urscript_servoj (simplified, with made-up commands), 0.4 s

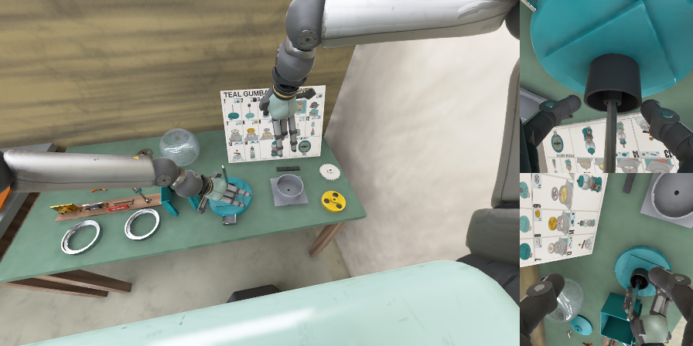R joints 123 31 -116 107 -65 7 -30, 595 -134 338, 34 7 -94, -91 -23 -35, 78, tips 0 -49 145, 23 102 129, 0 47 147, -23 102 129. L joints 88 33 -122 107 -26 -24 19, 547 43 81, 39 -39 -84, 68 73 -2, 55, tips 0 41 145, 23 -88 141, 0 -31 146, -23 -88 141. Torso joints 726. Base. Camera 126 -13 726, 59 -10 -80, -17 -99 0
right: servoj([2.1509, 0.5457, -2.0265, 1.8588, -1.1286, 0.1164, -0.5153])
right: rq_move(97)
right: set_thumb([0.000, -0.049, 0.145])
right: set_index([0.023, 0.102, 0.129])
right: set_middle([0.000, 0.047, 0.147])
right: set_ring([-0.023, 0.102, 0.129])
left: servoj([1.5304, 0.5729, -2.1349, 1.8636, -0.4481, -0.4115, 0.3284])
left: rq_move(144)
left: set_thumb([0.000, 0.041, 0.145])
left: set_index([0.023, -0.088, 0.141])
left: set_middle([0.000, -0.031, 0.146])
left: set_ring([-0.023, -0.088, 0.141])
set_torso([0.726])
set_base([0.000, 0.000, 0.0000])

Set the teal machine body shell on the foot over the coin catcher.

right: rq_move(96)
right: set_thumb([0.000, -0.048, 0.145])
right: set_middle([0.000, 0.048, 0.147])
left: servoj([1.6849, 0.6997, -2.1161, 2.0740, -0.5730, -0.4051, 0.4232])
left: rq_move(105)
left: set_thumb([0.000, 0.049, 0.145])
left: set_index([0.023, -0.099, 0.132])
left: set_middle([0.000, -0.044, 0.146])
left: set_ring([-0.023, -0.099, 0.132])
